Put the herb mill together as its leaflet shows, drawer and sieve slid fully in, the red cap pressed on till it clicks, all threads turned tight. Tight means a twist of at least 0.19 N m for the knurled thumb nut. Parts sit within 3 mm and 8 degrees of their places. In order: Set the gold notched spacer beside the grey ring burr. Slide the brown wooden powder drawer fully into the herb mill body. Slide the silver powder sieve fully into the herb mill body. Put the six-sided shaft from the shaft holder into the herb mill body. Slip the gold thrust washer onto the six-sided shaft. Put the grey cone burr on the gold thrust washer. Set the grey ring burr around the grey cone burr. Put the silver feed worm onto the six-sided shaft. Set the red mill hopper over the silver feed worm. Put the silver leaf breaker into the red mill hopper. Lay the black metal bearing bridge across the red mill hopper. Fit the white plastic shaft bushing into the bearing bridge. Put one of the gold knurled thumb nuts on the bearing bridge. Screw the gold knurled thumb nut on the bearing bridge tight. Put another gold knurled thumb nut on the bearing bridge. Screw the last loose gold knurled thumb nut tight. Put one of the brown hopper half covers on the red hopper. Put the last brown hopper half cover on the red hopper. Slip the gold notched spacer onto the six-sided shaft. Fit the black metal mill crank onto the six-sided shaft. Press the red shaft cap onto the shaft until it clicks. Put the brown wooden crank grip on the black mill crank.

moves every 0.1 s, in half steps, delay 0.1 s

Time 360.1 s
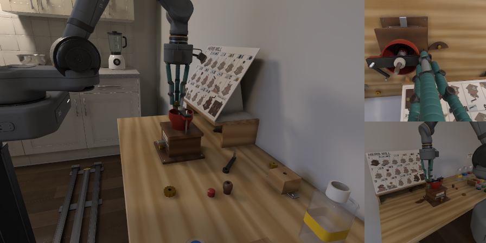C520 R498549436500600499413500549023e456445407

hold
hold
hold
hold
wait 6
R500476500
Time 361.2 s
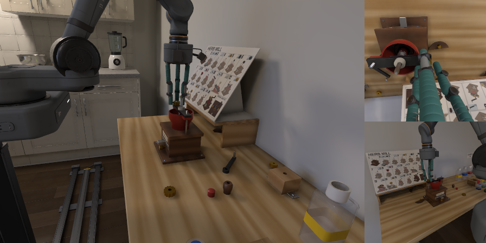C520 R498549436500600499413500550034e456445407

R504452497
R525444486500492496500
R555452472501484494466
R584470460500478491500
R600488450501474489500
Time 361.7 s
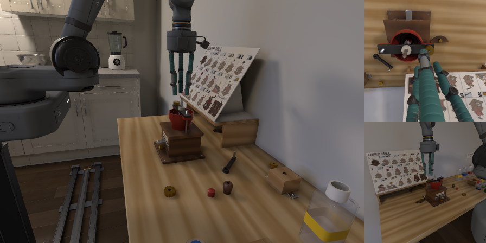C520 R503538433503600500411503545034e455444403

R606494447502470488500
R606496447502470488500
R608506448500470487500
R607520450501470485500
R602536451499470484500
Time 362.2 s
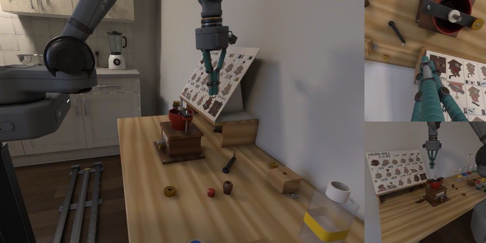C520 R531537419512599503403511520002e469449397

R597546451499470484500
R594556454498470483500
R592564457498472483500
R592566457498472483500
R587564457498472483500
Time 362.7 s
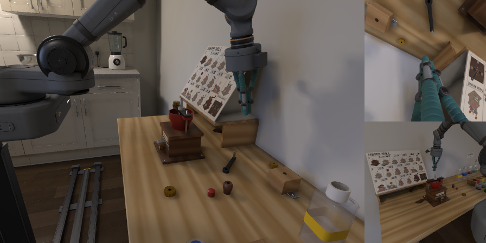C520 R557550407523597506403523492002e485462391

R577558464499474484500
R566548469500480487500
R545532478500486491500
R527518487499492493500
R511508497
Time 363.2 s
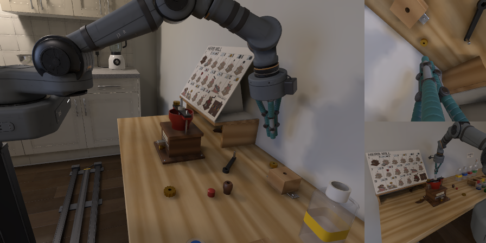C520 R575564397531595511410533472002e496477384

hold
hold
hold
R508520502
R515540506
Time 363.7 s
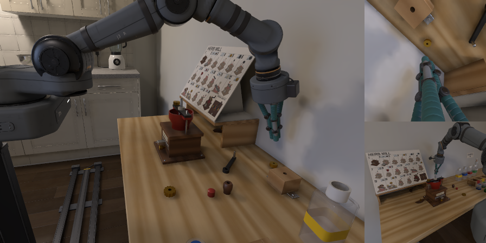C520 R577565397533594511411534471002e496478383

R519554507500498500500
R520554508
R520552506
R517550507
R515546506
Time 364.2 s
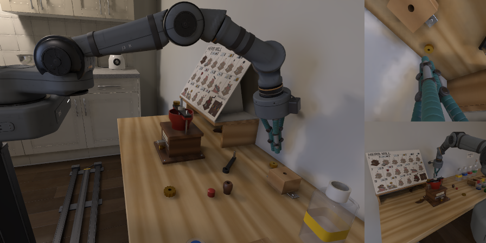C520 R581578398532594511411533470002e502491385

R513538505
R508530502
R504522500
hold
R500504500
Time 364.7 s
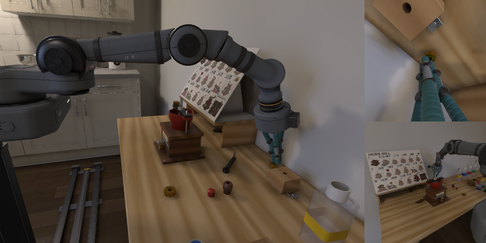C520 R584587399532594511411534470002e504500387

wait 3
R500506500
hold
hold
R480506494
R462506487
R445506480e482442475
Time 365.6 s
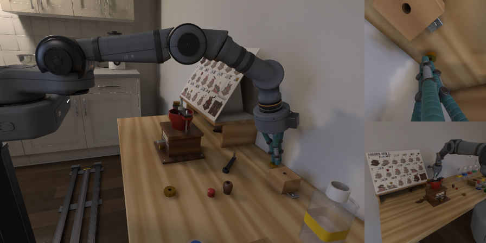C520 R583587399533594511411535470002e503498386

R439506479
R439506479
R440508480500500504500
R440508480
R442508481
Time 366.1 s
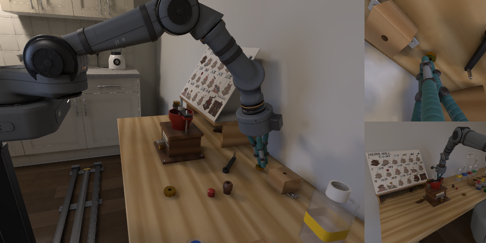C520 R569587394534593511412536470002e497482380

R450508483
R463508490
R478508495
hold
hold
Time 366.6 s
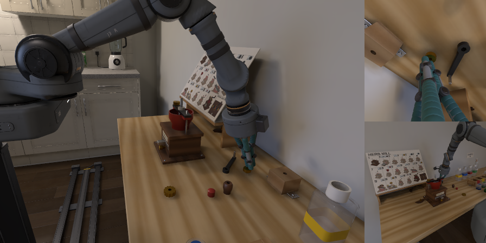C520 R558587391533594511411535470002e493476377

hold
R492486498
R488466496
R490462497498490499500
R492474498496478500535
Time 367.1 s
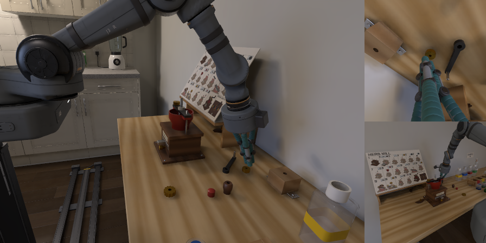C520 R557583390533594511411534469002e491473377

R496488500494460499500
R501496503490444497500
R499500502490434497500
R499500502490432497500
R500502500491432495500
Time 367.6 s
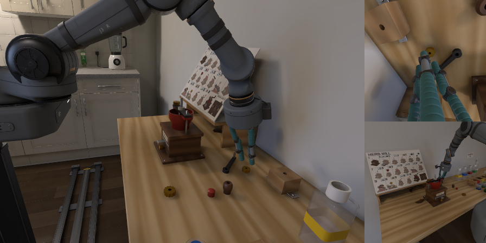C520 R556580390527595517436531430030e490473373

R501502503491434495500
R501502503488434496500
R499504502488434498500
R499504502487434500500
R498504499483436502500
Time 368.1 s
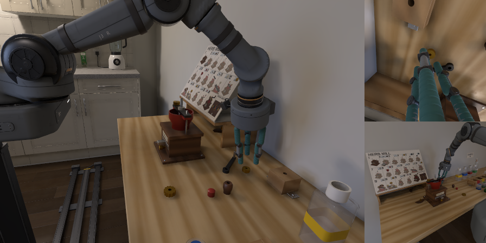C520 R556581391517596522490523403037e492479370

R500504500480436503500
R500504500480436503500
R500504500480436503500
R498504499478436502500
R500504500478436502500
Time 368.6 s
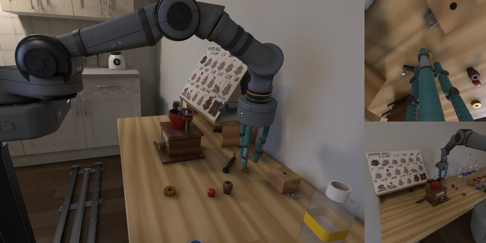C520 R556582391504599510548507413037e498486376

R500502500480440503500
R501502498487464503500
R501502498496488500500
hold
hold
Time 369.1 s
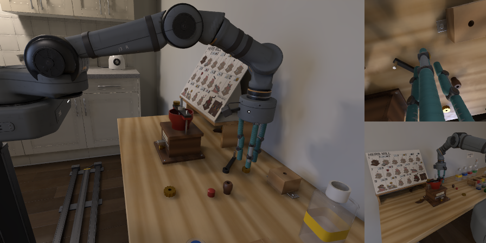C520 R556582390500600500575500434037e500490383

R500516500
R500532500
R501534498
R503526499
R502516501
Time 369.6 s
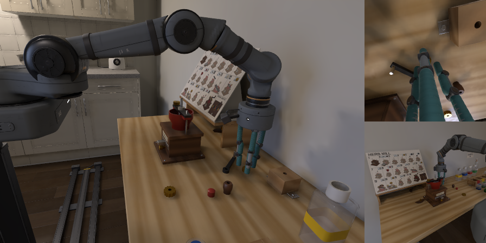C520 R556588390500600500575500434037e501493382

hold
R500500500
hold
R500500500500500500463
hold
R500500500
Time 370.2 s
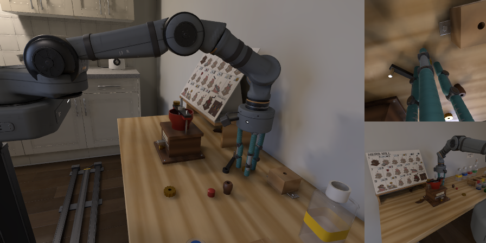C520 R556589390500600500575500434036e501494383

hold
hold
hold
hold
hold
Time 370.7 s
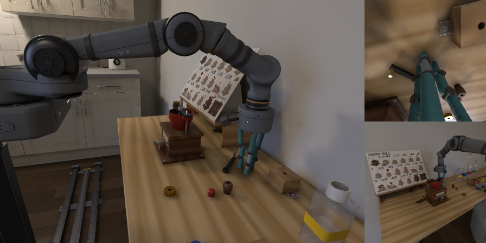C520 R556590390500600500575500434023e501494383

R499474502
R496446503500496500500
R483432507499476502500
R469432511499454502500
R460430516499440502500e465438498
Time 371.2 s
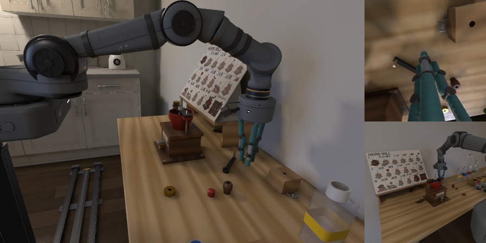C520 R554580391500600500580499440023e499487383

R456428515499434502500e460440495
R453428516499430502500
R455430517499430502500
R454430519499430502500
R452430518498432504500
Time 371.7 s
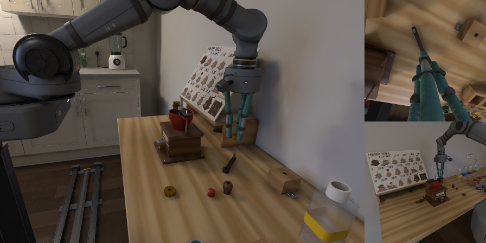C520 R544561395501600499600498496023e488470382

R451436520498432504500
R449446521499432502500
R443456522499430502500
R438462524499430502500
R433472526499432502500
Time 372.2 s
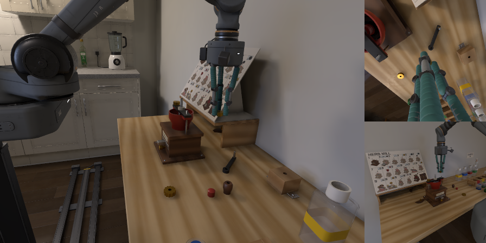C520 R530545401501600499582499557023e475457382

R429482529498432504500
R425490531498432504500
R428496530501438503500
R441500523501450503500
R461500514501468503500
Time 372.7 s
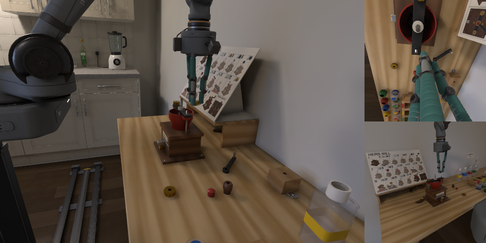C520 R511540409501600499532500595023e461449382

R483500507499484502500
hold
hold
R500500500
R500502500500498500500
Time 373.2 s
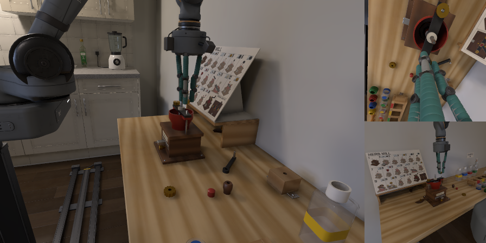C520 R506540411500600499517501599023e458447382

R504510493500490500500
R506520488502484501500
R506522488503486499500
R505518491501490498500
R500516496
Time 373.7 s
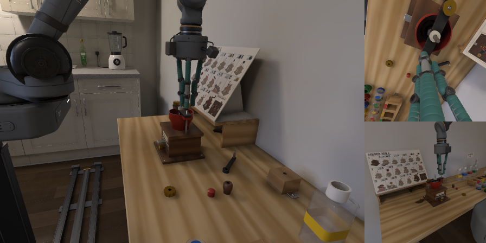C520 R507544409500600500508500600023e459448381

R500514500
R500508500
hold
hold
hold
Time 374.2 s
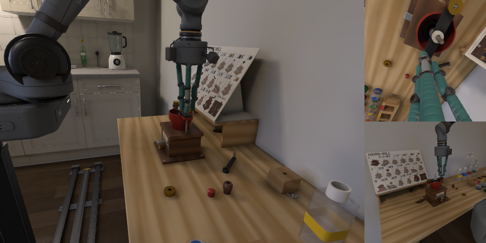C520 R507547408500600500506500600023e460449381

R500506500
R500512500
hold
R500504500
hold
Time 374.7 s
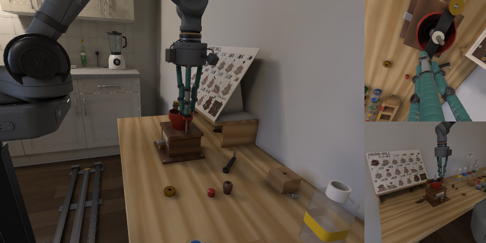C520 R507548408500600500506500600023e460449381

hold
R500504500500550500500e499506497
R500504500500598500500
R500504500500618500500
R500504500500618500500
R500504500502618501500
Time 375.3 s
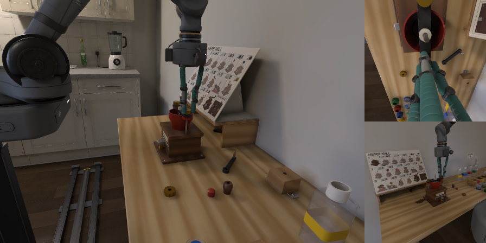C520 R507548408500600499560500580023e460450381

R500504500502620501500
R500502500500620500500
R500502500500620500500
R500502500502620501500e502504496
R500502500502618501500
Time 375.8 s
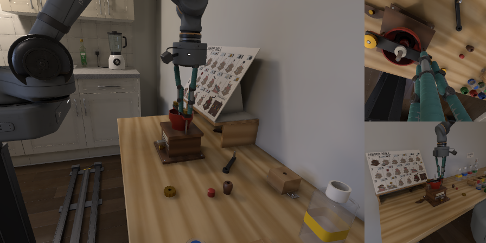C520 R507548408500600499598499483023e460449382

R500502500500618500500
R500502500500618500500
R500502500501618498500
R500502500501616498500
R500502500502618501500
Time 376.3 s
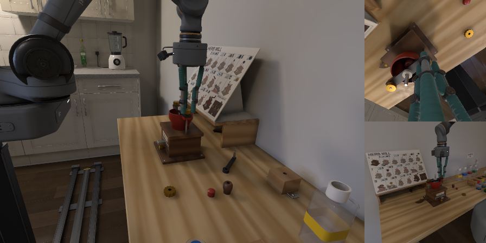C520 R507548408500600499528499404023e460449382

R500502500502620501500
R500502500500618500500e499502497
R500502500500618500500
R500502500501618498500
R500502500500618500500
